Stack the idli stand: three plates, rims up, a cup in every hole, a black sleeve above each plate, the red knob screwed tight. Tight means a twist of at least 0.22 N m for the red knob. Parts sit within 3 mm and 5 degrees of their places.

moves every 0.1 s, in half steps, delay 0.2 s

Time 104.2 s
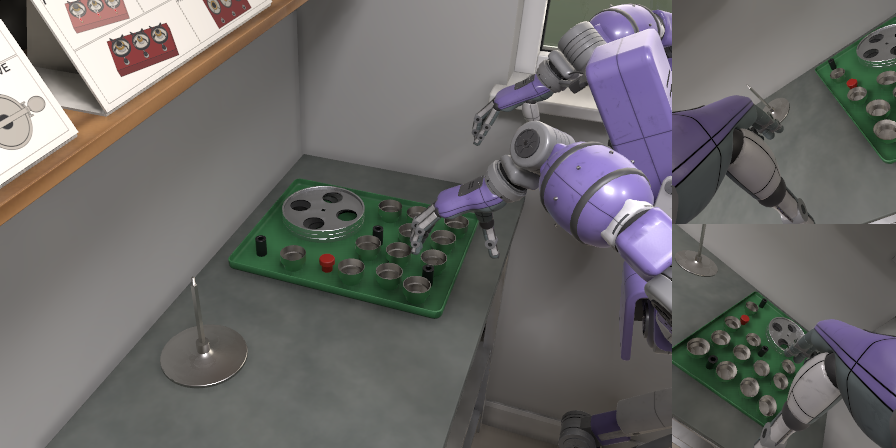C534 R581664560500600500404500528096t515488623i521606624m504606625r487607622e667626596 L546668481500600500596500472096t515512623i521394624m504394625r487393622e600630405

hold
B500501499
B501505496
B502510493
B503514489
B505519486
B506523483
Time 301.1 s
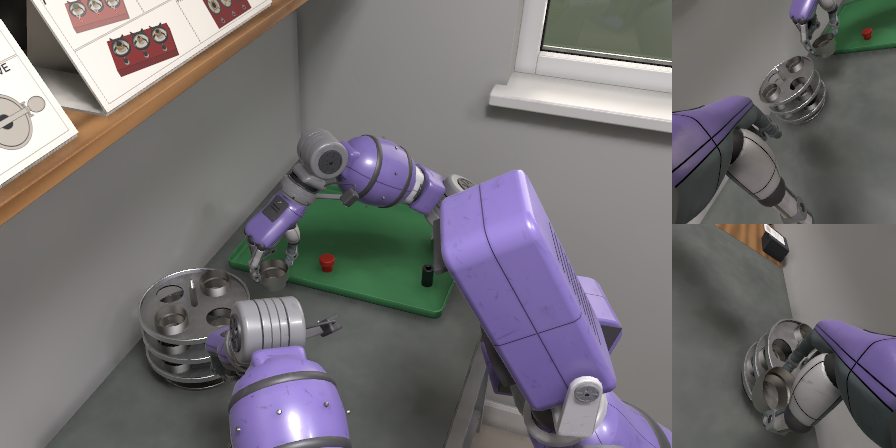C534 R465691492492599510423500436032t516514624i515577626m507545563r490543556e545677522 L468681418500600500554500416065t515508624i515400626m506456574r490460566e503663333

R436496458500500503500
R458498472
R480500487
hold
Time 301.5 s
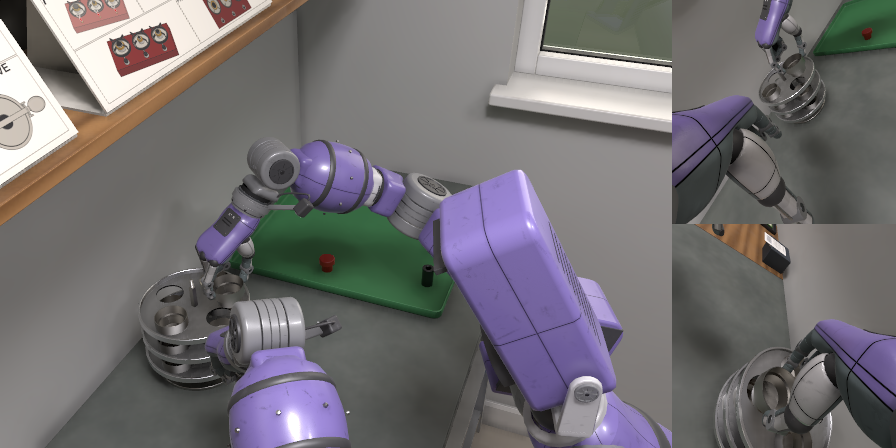C534 R450689481491599511426501433032t516514624i515577626m507545563r490543556e532673515 L468681418500600500554500416065t515508624i515400626m506456574r490460566e503663333

hold
hold
hold
R502520501
R500538503
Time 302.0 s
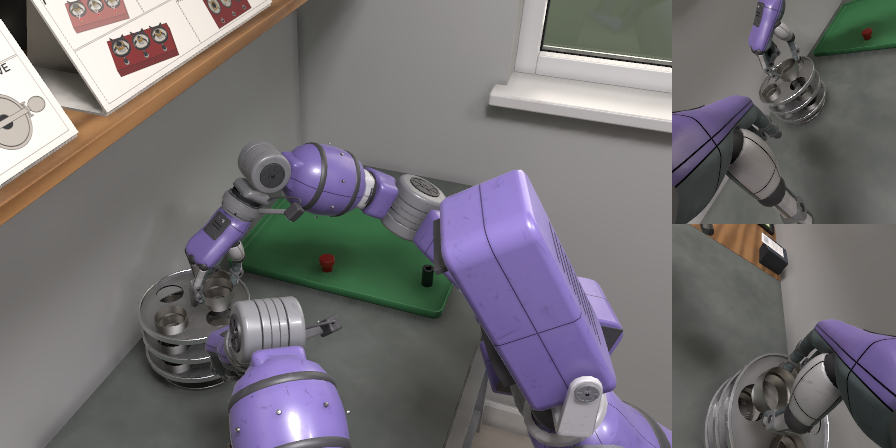C534 R448689480491599511426500433032t516514624i515577626m507545563r490543556e531673515 L468681418500600500554500416065t515508624i515400626m506456574r490460566e503663333

R499540504
R500536503t500509499i500491498
R500532500t500503500i500497500
R500526500t500499500i500501500
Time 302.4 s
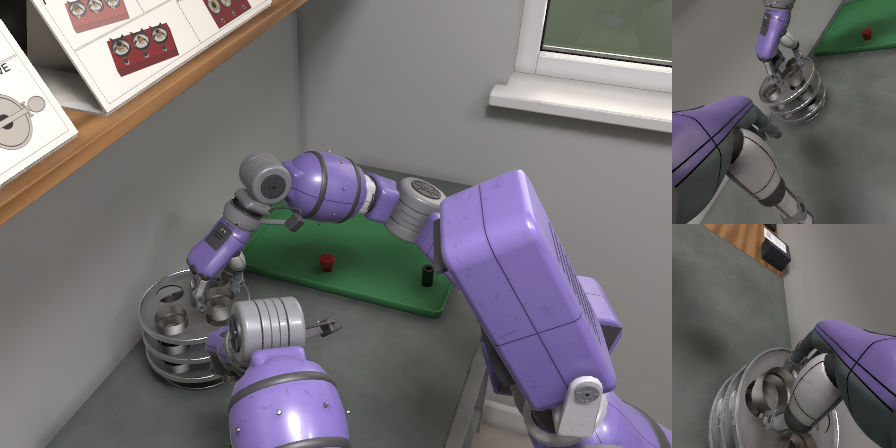C534 R448696481491599511426500433032t516514624i515577626m507545563r490543556e533676517 L468681418500600500554500416065t515508624i515400626m506456574r490460566e503663333

R500514500t500499500i501501500
R500506500t500498500i500502500
Rt500498500i500502500
Rt500496500i500504500
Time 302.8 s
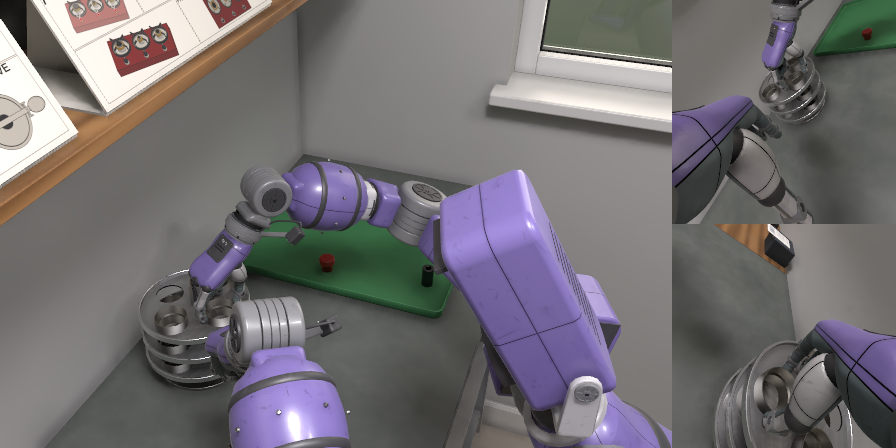C534 R448701481491599511426500433035t516512624i515579626m507545563r490543556e534678517 L468681418500600500554500416065t515508624i515400626m506456574r490460566e503663333

Rt500498500i500504500m500499503r500499502
Rm500499506r500499505
R500496500i500501500r500498506
R500478500m500500506r500498506
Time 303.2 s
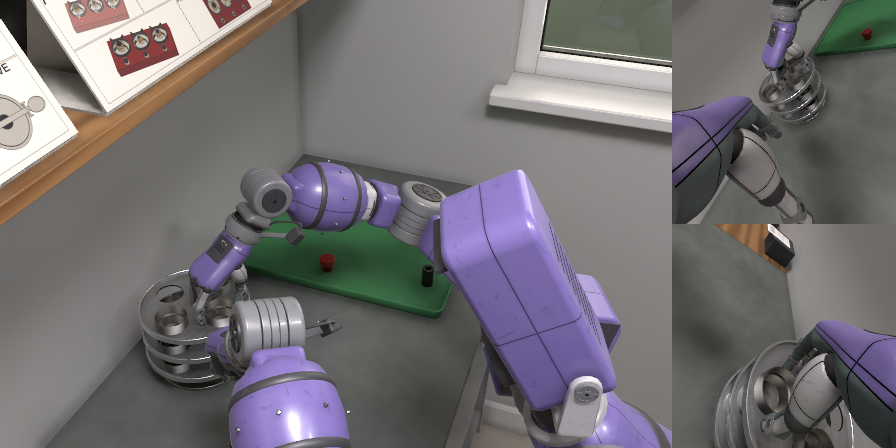C534 R448701481491599511426500433039t516510624i515583626m507544565r490542558e534678517 L468681418500600500554500416065t515508624i515400626m506456574r490460566e503663333

R503456502t500498500i500503500m500500506r500499505
R520444516502500501500
R541446532503500502500t499498500
R565474551505502504500
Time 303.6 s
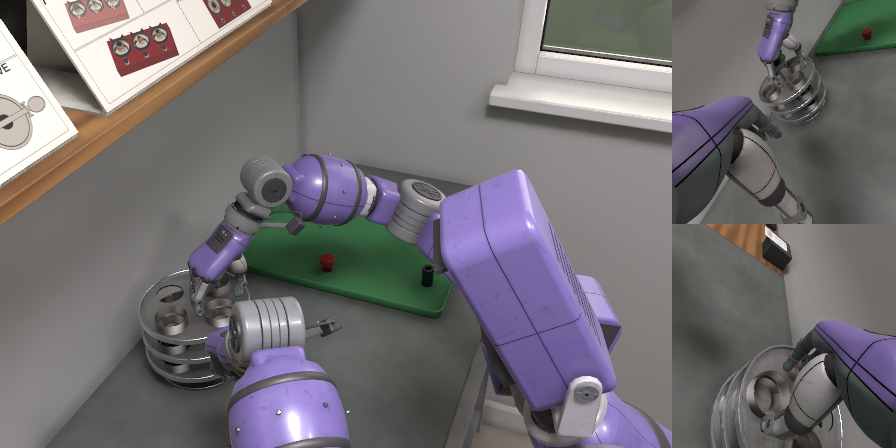C534 R450693482490599511426500433041t516508624i515586626m507544573r490540565e534676517 L468681418500600500554500416065t515508624i515400626m506456574r490460566e503663333

R580506560505502504500m500500501
R585522567505502504500
R585524567505502504500
R583524565508502503500
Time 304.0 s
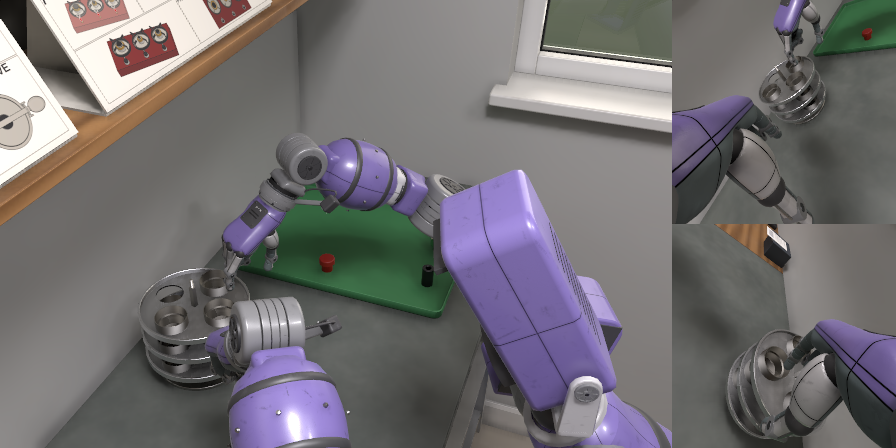C534 R465692495487598515425500434043t515507624i515586626m507544574r490540566e550679524 L468681418500600500554500416065t515508624i515400626m506456574r490460566e503663333

R587526568508502503500
R586524565505502504500
R588524566505502504500e597528500
R583524565506502502500e589532493
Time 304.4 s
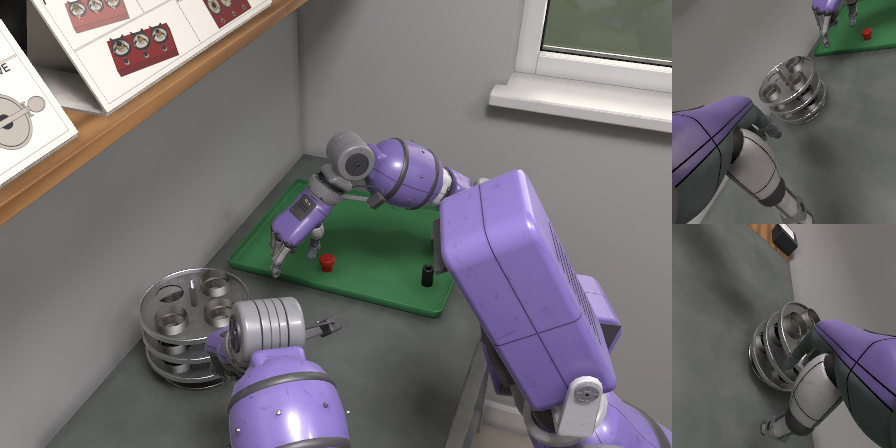C534 R483697510483597520424500436043t515507624i515586626m507544574r490540566e572684528 L468681418500600500554500416065t515508624i515400626m506456574r490460566e503663333

R583524565506502502500e584532487 Le499500502
R585524567506502505500
R587524568506502505500
R585524567506502502500
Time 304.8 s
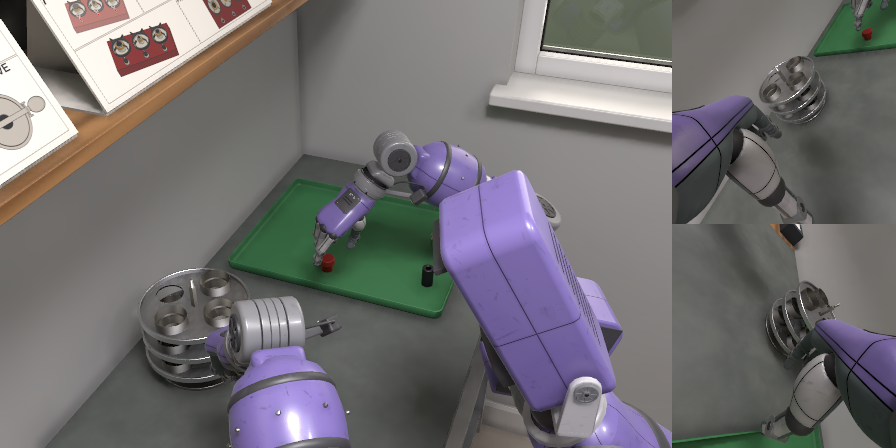C534 R501702524480595524423500437043t515507624i515586626m507544574r490540566e592691525 L468681418500600500554501416065t515508624i515400626m506456574r490460566e503663333

R585524567506502502500e563530471
R585524567506502505500e557534469
R585524567506502505500e549528470
R585524567506502502500e543526471
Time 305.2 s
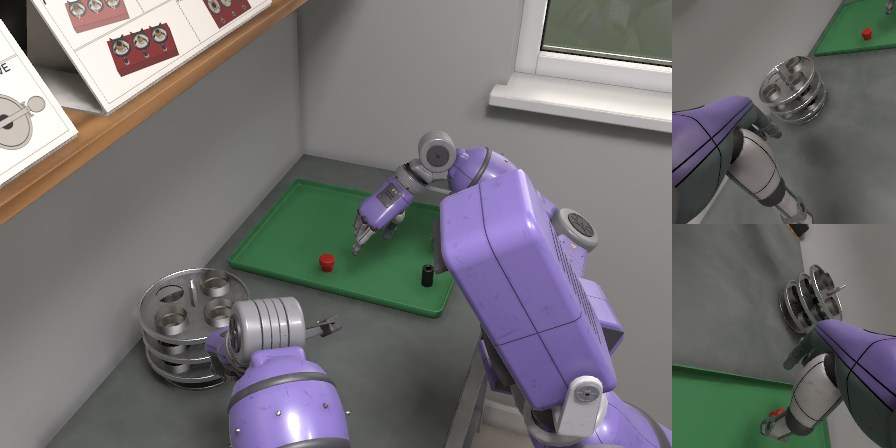C534 R520707539477593529422500438043t515507624i515586626m507544574r490540566e606697519 L468681418500600500554500416065t515508624i515400626m506456574r490460566e503663333

R585524567506502502500
R583524565506502505500
R585524567506502505500
R580522563508502503500
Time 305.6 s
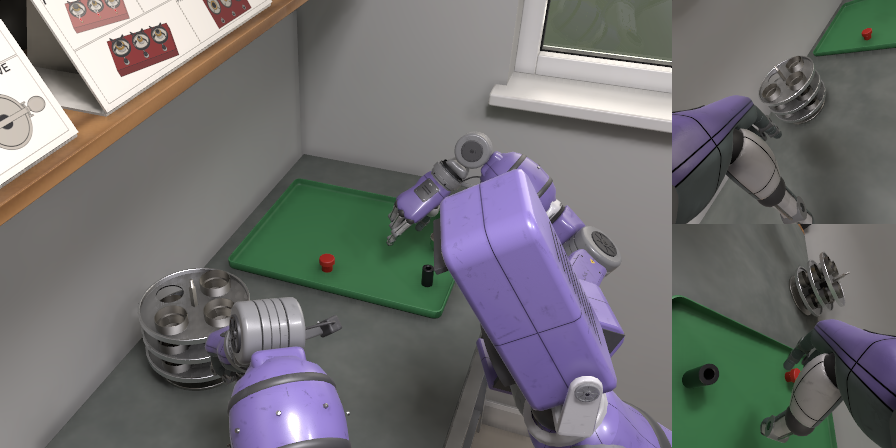C534 R538713554474591533421500439043t515507624i515586626m507544574r490540566e615702513 L468681418500600500554500416065t515508624i515400626m506456574r490460566e503663333

R572520557506502502500
R558516546504502501500
R544512535504502501500
R524506519
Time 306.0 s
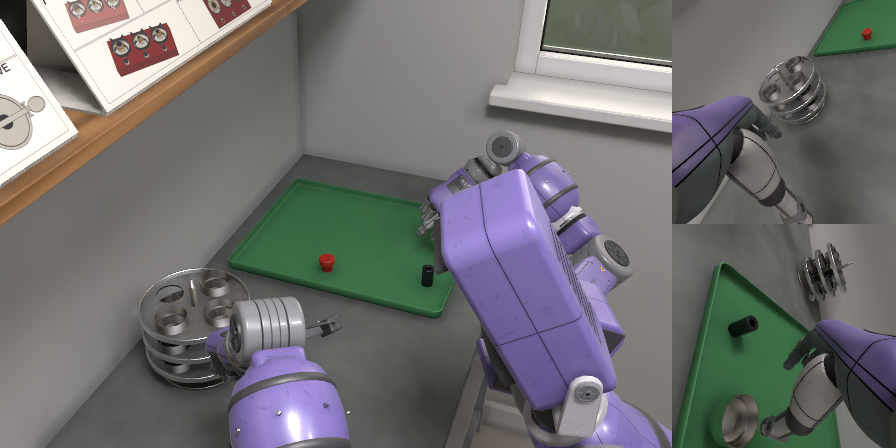C534 R553717566472589536420500439043t515507624i515586626m507544574r490540566e618703510 L468681418500600500554500416065t515508624i515400626m506456574r490460566e503663333

hold
R500500500
hold
R500504500
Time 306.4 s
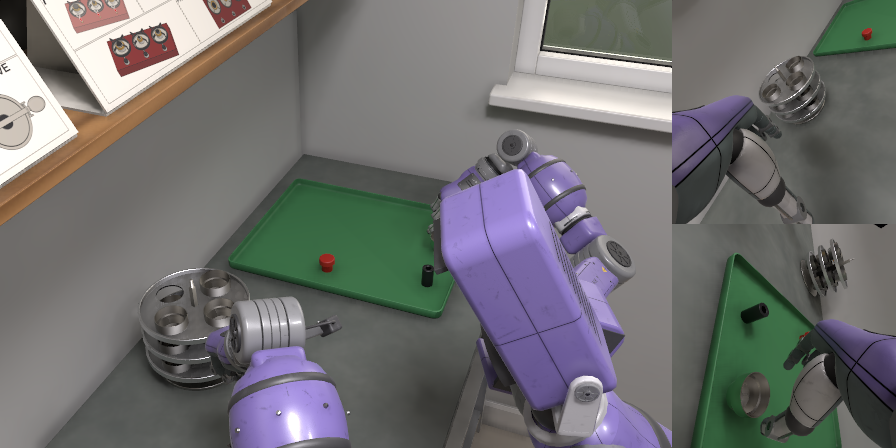C534 R556718568472588538420500440043t515507624i515586626m507544574r490540566e618703510 L468681418500600500554500416065t515508624i515400626m506456574r490460566e503663333

R503516502
R506528505499500502500
R505534504
R502536501t500503500i500498500
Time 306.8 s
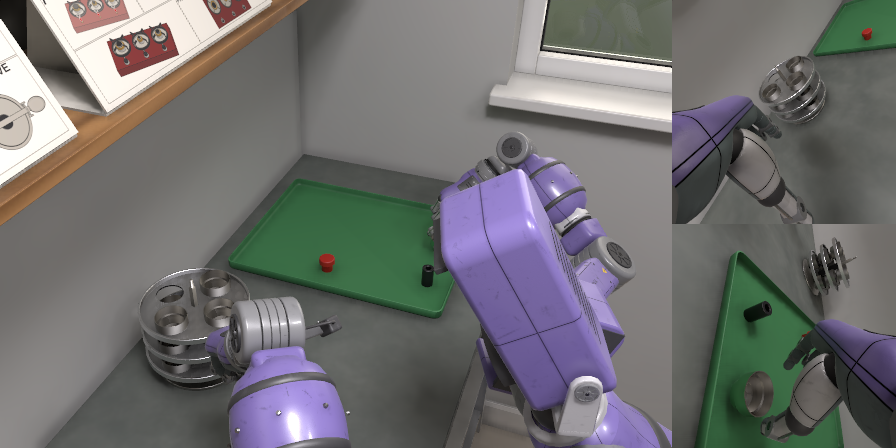C534 R557721569472588537420500440043t515507624i515586626m507544574r490540566e618704509 L468681418500600500554500416065t515508624i515400626m506456574r490460566e503663333

R500534500t500508500i500492500e498524493
R500526500t500512500i500489500e499516494
R500514500t500511500i500489500e500508497
Rt500501500i500499500
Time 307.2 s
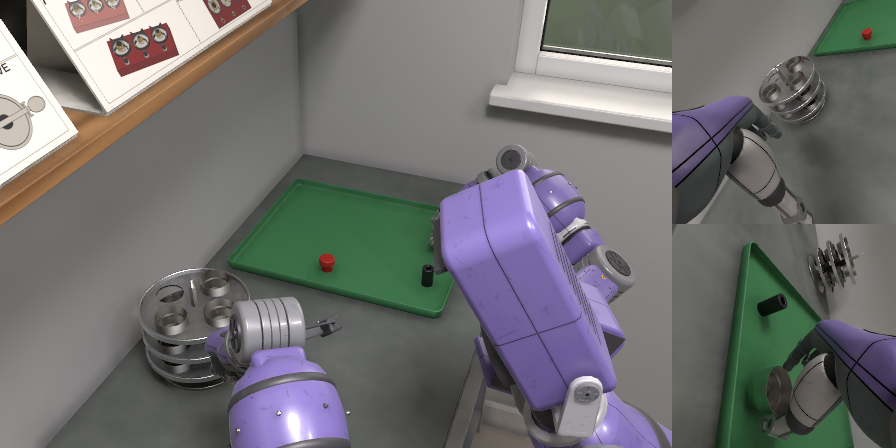C534 R557728569471588537420500440033t515514624i515580626m507544574r490540566e618708508 L468681418500600500554500416065t515508624i515400626m506456574r490460566e503663333

Rt501504499i501495499m500500498r500500499
Rt502509499i501490499m500500497r500500497
Ri501489499m500500497
Rt501512499i501487499m500500497r500500497
Rm500500497r500500497
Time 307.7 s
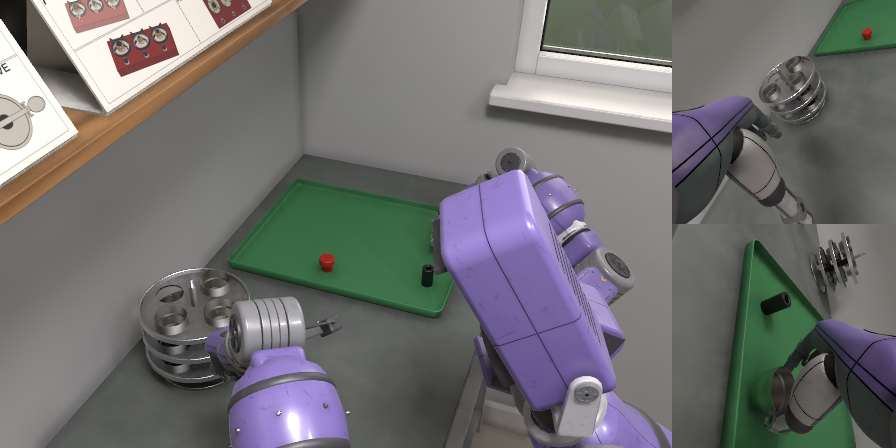C534 R557728569471588537420500440031t515515624i515578626m507544571r490540563e618708508 L468681418500600500554500416065t515508624i515400626m506456574r490460566e503663333

Ri501488498m500500497
R500496500t501512499m500500497r500501497
R500478500
R498454499t501513498m500500497r500501497
R485428493
